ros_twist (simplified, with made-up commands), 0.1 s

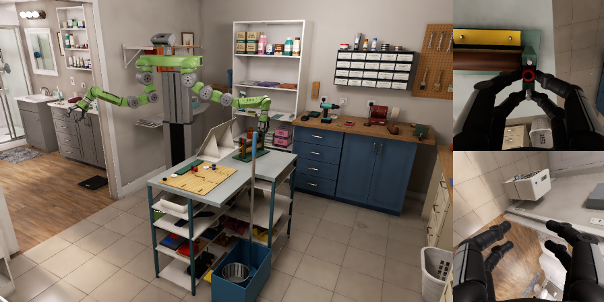R 546 -553 333, 56 -43 -70, 56 -43 71, 53, tips 19 -34 146, 18 35 146, -18 35 146, -18 -34 146. L -8 797 178, 0 -1 -100, -89 45 0, 12, tips 18 13 146, 18 -15 146, -18 -5 146, -18 5 146. Base. Camera 2355 1092 896, -91 -23 -35, -25 97 1

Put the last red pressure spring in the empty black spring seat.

right_twist: {linear: {x: 0.000, y: 0.000, z: 0.000}, angular: {x: 0.00, y: 0.00, z: 0.00}}
right_gripper: {position: 0.053}
right_thumb: {thumb_x: 0.000, thumb_y: 0.000, thumb_z: 0.000}
right_index: {index_x: 0.000, index_y: 0.000, index_z: 0.000}
right_middle: {middle_x: 0.000, middle_y: 0.000, middle_z: 0.000}
right_ring: {ring_x: 0.000, ring_y: 0.000, ring_z: 0.000}
left_twist: {linear: {x: 0.000, y: 0.000, z: 0.000}, angular: {x: 0.00, y: 0.00, z: 0.00}}
left_gripper: {position: 0.000}
left_thumb: {thumb_x: 0.000, thumb_y: 0.000, thumb_z: 0.000}
left_index: {index_x: 0.000, index_y: 0.000, index_z: 0.000}
left_middle: {middle_x: 0.000, middle_y: 0.000, middle_z: 0.000}
left_ring: {ring_x: 0.000, ring_y: 0.000, ring_z: 0.000}
cmd_vel: {linear: {x: 0.000, y: 0.000}, angular: {z: 0.00}}
